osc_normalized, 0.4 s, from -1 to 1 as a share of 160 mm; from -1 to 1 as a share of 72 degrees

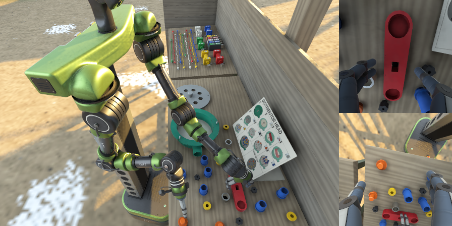R 333 -289 984, 1 0 -100, -52 85 -1, 126, tips 0 -75 146, 12 74 147, -12 74 147. L 616 -115 868, -1 0 -100, 97 23 0, 82, tips 0 50 146, 12 -49 147, -12 -49 147. Base. Camera 427 -587 1888, -22 66 -72, 97 25 -7

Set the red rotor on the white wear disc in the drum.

[0.000, 0.000, 0.000, 0.000, 0.000, 0.000, -1.00, 0.000, 0.000, 0.000, 0.000, 0.000, 0.000, 0.000, 0.000, 0.000, 0.001, -0.004, -0.136, 0.000, 0.000, 0.000, 0.23, 0.000, -0.079, 0.000, 0.000, 0.078, 0.000, 0.000, 0.076, 0.000, 0.000, 0.000, 0.000]
